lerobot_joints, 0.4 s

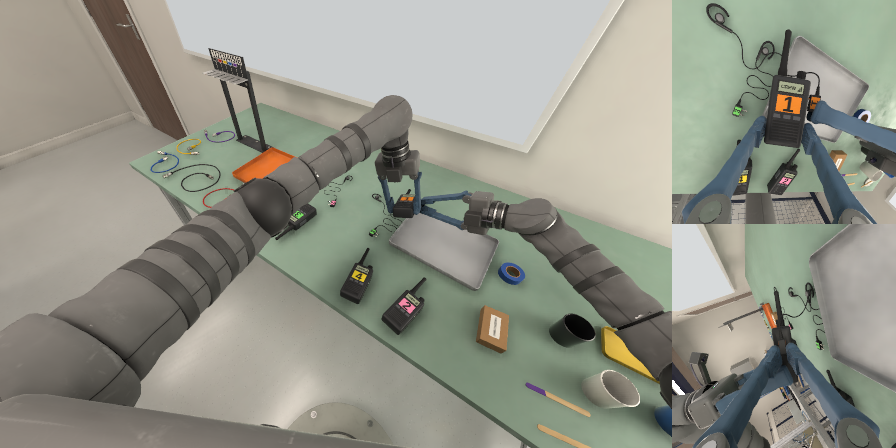R joints 35 47 -39 89 -82 49 -153, 642 -182 129, 47 81 -35, -33 -20 -92, 8. L joints 73 -8 -57 46 104 -111 67, 626 -121 133, -6 -29 -95, -26 -92 30, 54. Camera 99 9 625, 67 8 -74, 11 -99 0
{"right_j1.pos": 34.9, "right_j2.pos": 47.2, "right_j3.pos": -38.8, "right_j4.pos": 88.6, "right_j5.pos": -82.1, "right_j6.pos": 49.3, "right_j7.pos": -153.0, "right_grip.pos": 7, "left_j1.pos": 72.9, "left_j2.pos": -7.6, "left_j3.pos": -57.3, "left_j4.pos": 45.9, "left_j5.pos": 103.6, "left_j6.pos": -111.3, "left_j7.pos": 66.8, "left_grip.pos": 43}

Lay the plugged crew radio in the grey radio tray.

{"right_j1.pos": 36.5, "right_j2.pos": 45.4, "right_j3.pos": -39.5, "right_j4.pos": 85.7, "right_j5.pos": -81.0, "right_j6.pos": 52.6, "right_j7.pos": -156.6, "right_grip.pos": 0, "left_j1.pos": 72.7, "left_j2.pos": -7.8, "left_j3.pos": -56.8, "left_j4.pos": 46.6, "left_j5.pos": 104.2, "left_j6.pos": -111.0, "left_j7.pos": 65.3, "left_grip.pos": 35}
